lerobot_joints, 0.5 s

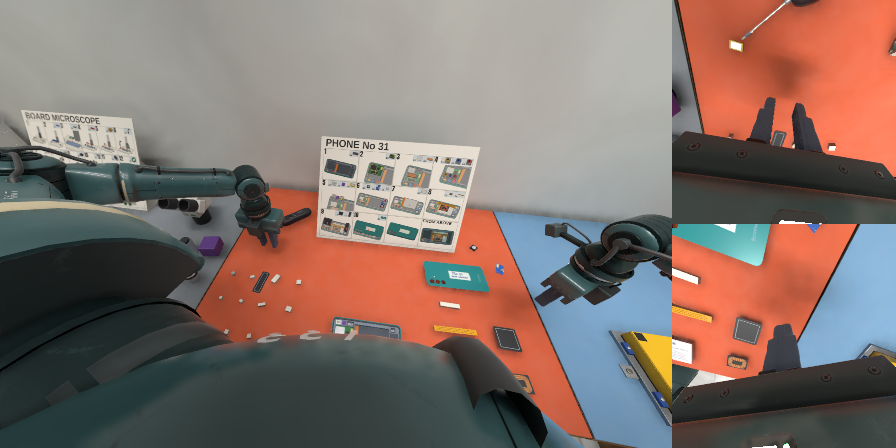R joints 86 47 -102 90 -93 74 -9, 498 -255 95, 1 0 -100, 80 -60 1, 0. L joints 57 79 -81 109 76 -69 -132, 365 398 50, 1 0 -100, 27 -96 1, 23. Torso joints 391. Base. Head 28 47. Camera 99 38 558, 60 32 -73, 47 -88 0
{"right_j1.pos": 85.7, "right_j2.pos": 46.9, "right_j3.pos": -102.5, "right_j4.pos": 90.3, "right_j5.pos": -93.5, "right_j6.pos": 73.8, "right_j7.pos": -8.7, "right_grip.pos": 0, "left_j1.pos": 56.5, "left_j2.pos": 79.3, "left_j3.pos": -80.7, "left_j4.pos": 109.2, "left_j5.pos": 76.0, "left_j6.pos": -69.4, "left_j7.pos": -132.5, "left_grip.pos": 21, "t1.pos": 390.6, "forward.pos": 0.0, "left.pos": 0.0, "turn_left.pos": 0.0, "pan.pos": 28.3, "tilt.pos": 47.0}

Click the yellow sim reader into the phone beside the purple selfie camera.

{"right_j1.pos": 85.7, "right_j2.pos": 46.9, "right_j3.pos": -102.5, "right_j4.pos": 90.3, "right_j5.pos": -93.5, "right_j6.pos": 73.8, "right_j7.pos": -8.7, "right_grip.pos": 0, "left_j1.pos": 54.8, "left_j2.pos": 78.2, "left_j3.pos": -79.7, "left_j4.pos": 92.3, "left_j5.pos": 81.7, "left_j6.pos": -66.2, "left_j7.pos": -150.8, "left_grip.pos": 21, "t1.pos": 390.6, "forward.pos": -0.1, "left.pos": -0.1, "turn_left.pos": 0.0, "pan.pos": 28.3, "tilt.pos": 47.0}
